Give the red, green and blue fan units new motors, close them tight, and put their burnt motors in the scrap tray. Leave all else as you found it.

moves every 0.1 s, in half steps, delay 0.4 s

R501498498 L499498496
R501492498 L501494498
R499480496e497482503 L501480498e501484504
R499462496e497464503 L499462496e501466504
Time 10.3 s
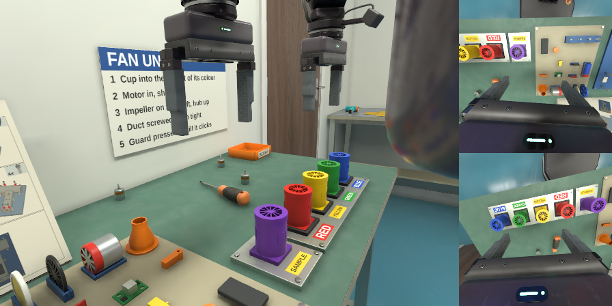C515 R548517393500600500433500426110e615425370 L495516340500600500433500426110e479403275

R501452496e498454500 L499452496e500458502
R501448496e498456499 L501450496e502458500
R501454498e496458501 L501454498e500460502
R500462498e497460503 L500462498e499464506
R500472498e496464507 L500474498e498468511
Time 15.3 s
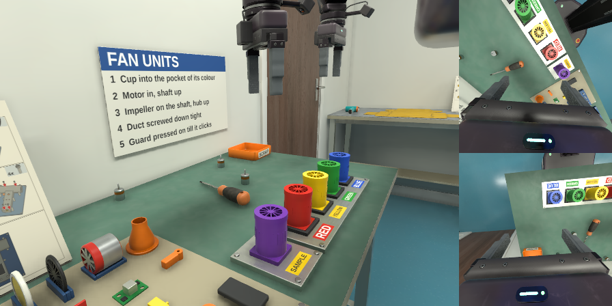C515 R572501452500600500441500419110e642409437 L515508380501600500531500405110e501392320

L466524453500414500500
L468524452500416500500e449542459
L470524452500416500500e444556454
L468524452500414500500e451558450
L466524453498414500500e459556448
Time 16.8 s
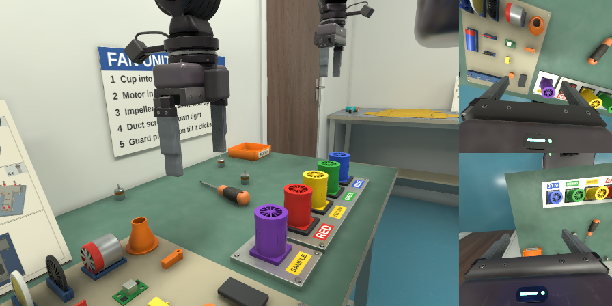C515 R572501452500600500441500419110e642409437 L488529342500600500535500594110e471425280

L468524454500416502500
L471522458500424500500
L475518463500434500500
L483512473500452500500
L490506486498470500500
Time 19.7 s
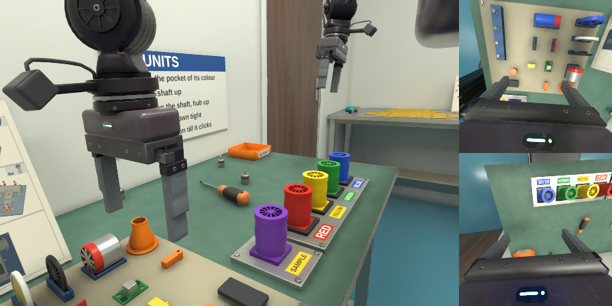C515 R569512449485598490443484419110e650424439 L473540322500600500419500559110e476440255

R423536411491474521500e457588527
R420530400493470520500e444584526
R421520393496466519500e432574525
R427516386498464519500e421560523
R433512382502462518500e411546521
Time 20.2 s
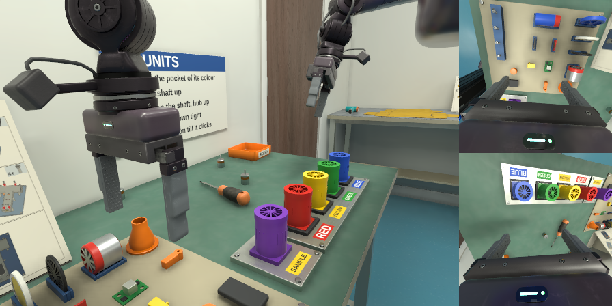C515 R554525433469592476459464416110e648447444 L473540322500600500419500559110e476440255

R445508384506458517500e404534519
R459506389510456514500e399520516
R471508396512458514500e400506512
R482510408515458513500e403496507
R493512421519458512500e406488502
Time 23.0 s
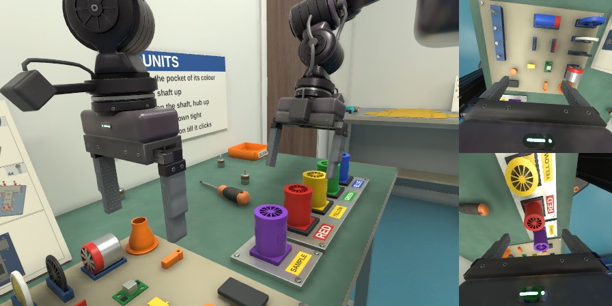C515 R529542367477594475573500432110e576454448 L473540322501600500419500559110e476440255

R502568500500500502469e498534492
R502550500
R502532501
R502514501
hold
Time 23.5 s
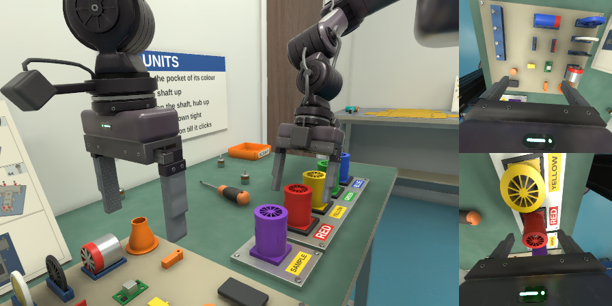C515 R530557368478594474577500436083e577462448 L473540322500600500419500559110e476440255

R502498500
R502498500500500500476
hold
hold
hold
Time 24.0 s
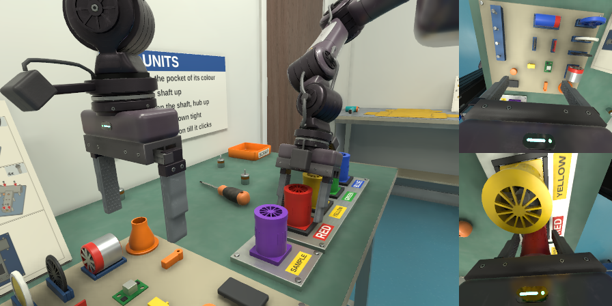C515 R530565368478594474577501436067e577466447 L473540322500600500419500559110e476440255

hold
R504500501498500500493
hold
hold
R502500500
R502500500500494500500
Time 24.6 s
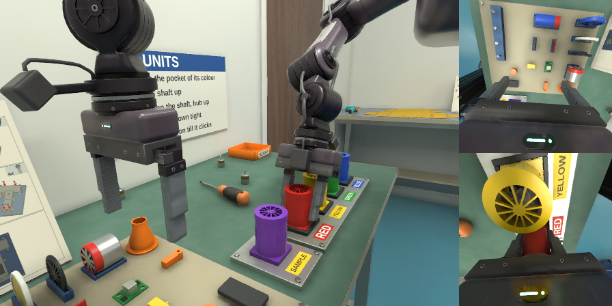C515 R530565368478594474577500436049e577466446 L473540322501600500419500559110e476440255

R502500500500484500500
R504500499500468500500
R504500499500454500500
R504500499500440500500e467474489
R504500499500428500500
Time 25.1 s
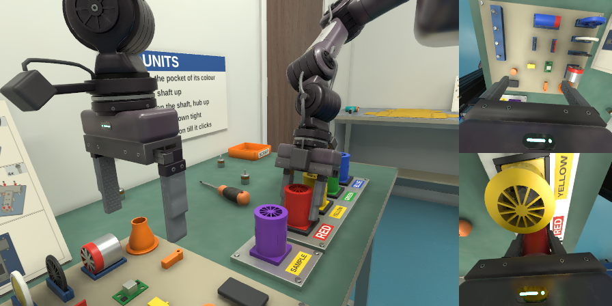C515 R530565368479594473579500439049e577466447 L473540322500600500419500559110e476440255

R504500499500416502500
R504500499500404502500
R504500499500398500500e421462447
R504500499500394500500
R504500499500400502500
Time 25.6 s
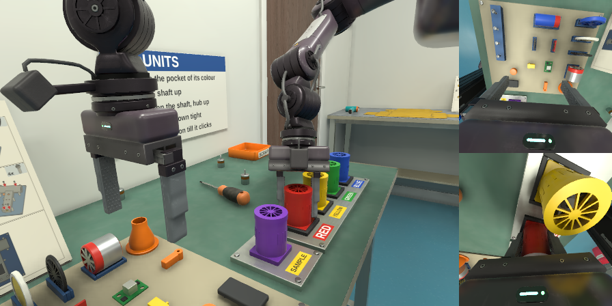C515 R530565368496594466599500488049e571461445 L473540322501600500419500559110e476440255

R504500499499412502500
R504500499498438500511
R504500499500472500500
hold
hold
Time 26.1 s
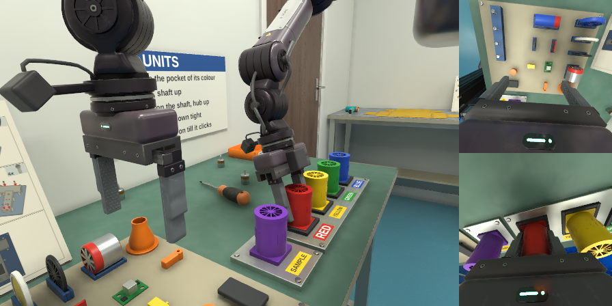C515 R530565368525594477567500574049e551451430 L473540321501600500419500559110e476440255

hold
hold
hold
hold
hold
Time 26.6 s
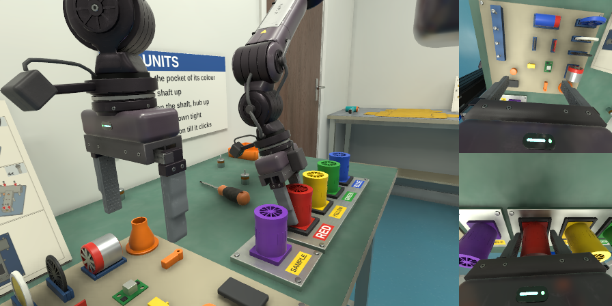C515 R531565368530594483550500586060e546449423 L473540322500600500419500559110e476440255

R502498500501522504500
R502496500506548509500e527506537
R504496501511574510500
R502496501515592511500
R502496500519600510500e535522535
R502496500520602506500
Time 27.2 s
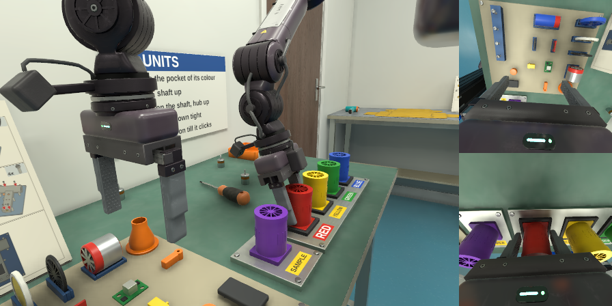C515 R530565368528594481556500583060e547449425 L473540321501600500419500559110e476440255

R501496498521602501500
R502496500520602497500e490526486
R502496500519602495500
R502496501517604492500
R502498501509604494500e495530487
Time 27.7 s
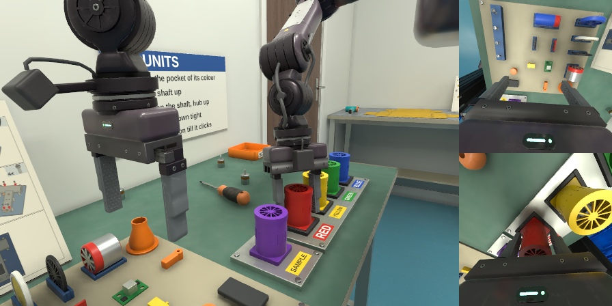C515 R530564368502599483599500512060e557455435 L473540322500600500419500559110e476440255

R504498499503602497500
R504498501500602500500
R502500501500600500500e513526503
R502500501500582500500
R502500500500558500486
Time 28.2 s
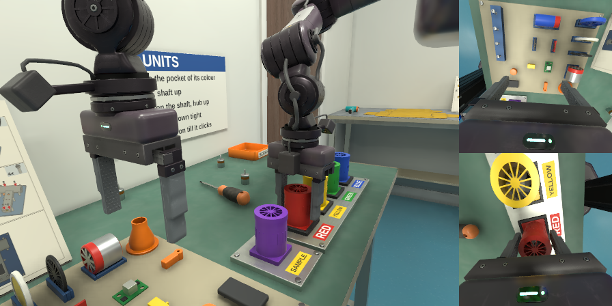C515 R530563368499600500565500424060e554463431 L473540321501600500419500559110e476440255

R504500499500530500500
R502498500
hold
R502498500500500500500
hold
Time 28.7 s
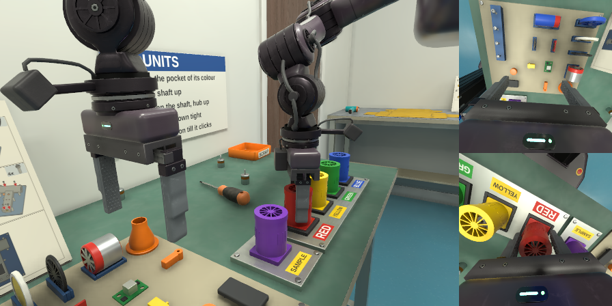C515 R530563368500600500489500401060e557470431 L473540322500600500419500559110e476440255

R502498500500500500494
hold
hold
R502498501500450502500e492482500
R502498501500400502500
R502498500500384500500
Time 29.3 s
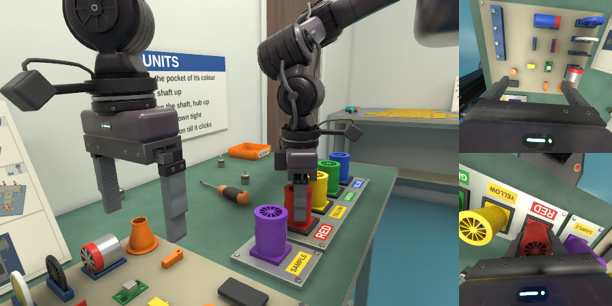C515 R530563368500600500485500401051e557470431 L473540322501600500419500559110e476440255

R502498500500384500500e482464494
R502498500500382500500
R502498500500382500500
R503498497500384500500e484464492
R503498497500384500500
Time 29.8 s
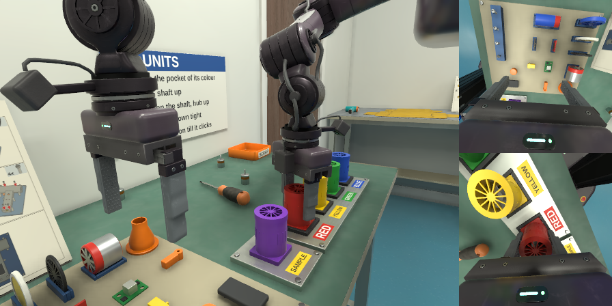C515 R530563368500600500553500415051e555466431 L473540322500600500419500559110e476440255

R504498499500382500500e482462484
R504498499498382500500
R504498499498384500500e483458479 Le497500505
R504498499500384500500
R502498500500382500500
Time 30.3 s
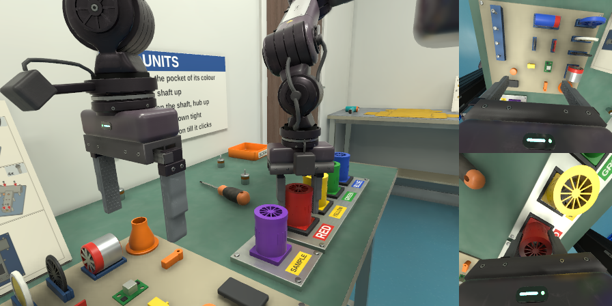C515 R530563368500600500599500511051e550455428 L473540322500600500419500559110e476440255

R502498500500382500500e490476484
R502498500498384500500
R502498500498384500500e496488493
R504498499498382500500e500496500
R503498497498382500500e500502500
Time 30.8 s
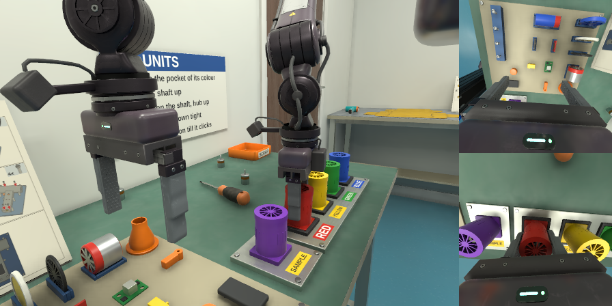C515 R530563368501600500534500594051e545444422 L473540322501600500419500559110e476440255

R503498497498382500500e500502502
R503498497498384500500e500494500
R504498499498384500500e499498496
R504498499500382500500e500496498
R504498501500382500500e500494498
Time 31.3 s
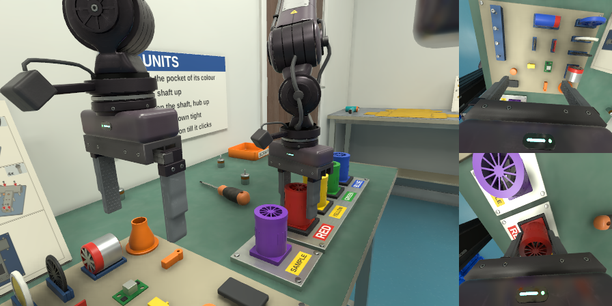C515 R530563368501600501430500571051e544441419 L473540322501600500419500559110e476441255

R504498501500382498500
R504498501500384498500
R502498500500392500510
R502498500500432500509
hold
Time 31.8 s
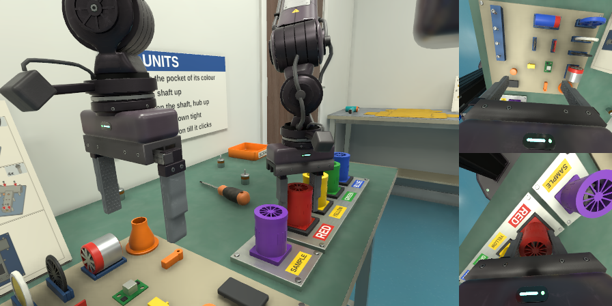C515 R530563368500600500405500468051e543440418 L473540322501600500419500559110e476441255

hold
hold
hold
hold
hold
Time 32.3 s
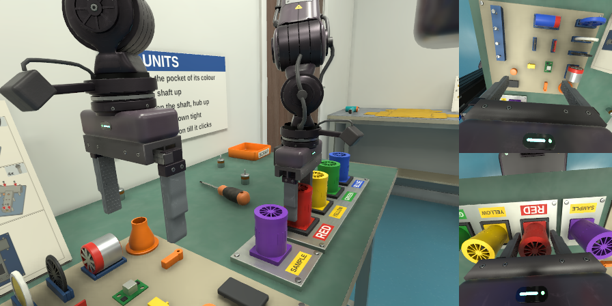C515 R530562368500600500443500418061e541434412 L473540321500600500419500559110e476441255

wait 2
R502500501500548502500
R502500500500598502500e514540542
R504498499500616500500e524564556
R504498501500618500500
R502500501500618500500
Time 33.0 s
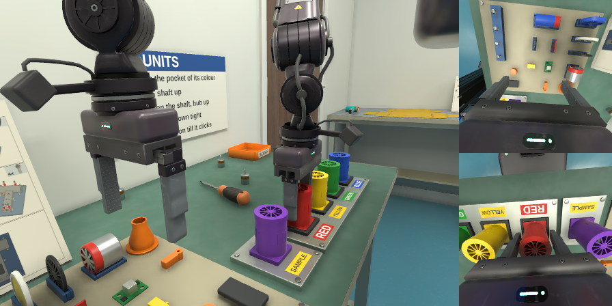C515 R530562368500600500439500421060e541434412 L473540322501600500419500559110e476441255

R502500500500616500500
R502500500500616500500
R502498500500616500500
R502498501500616502500
R502500501500616502500
